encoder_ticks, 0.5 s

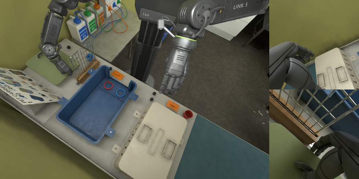R joints 43 69 -81 61 122 -52 -100, 397 -511 90, -7 -24 -97, 31 92 -25, 40, tips 13 15 104, 20 68 105, 5 68 106, -8 34 48, -18 34 44. L joints 129 26 -114 96 89 -67 70, 566 62 532, 0 0 -100, -100 0 0, 81, tips 13 10 103, 18 -89 104, 3 -90 105, -11 -90 102, -24 -88 86. Torso joints 901. Base. Camera 826 -33 903, -46 1 -89, -21 97 12
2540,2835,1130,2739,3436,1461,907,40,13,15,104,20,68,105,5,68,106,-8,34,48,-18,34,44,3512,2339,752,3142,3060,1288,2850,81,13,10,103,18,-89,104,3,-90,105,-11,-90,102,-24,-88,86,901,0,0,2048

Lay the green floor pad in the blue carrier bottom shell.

2596,3024,1184,2991,3390,1447,1014,25,14,33,100,19,57,104,5,56,103,-8,35,48,-18,34,44,3512,2340,751,3142,3060,1288,2850,81,13,10,103,18,-89,104,3,-90,105,-11,-90,102,-24,-88,86,902,0,0,2048
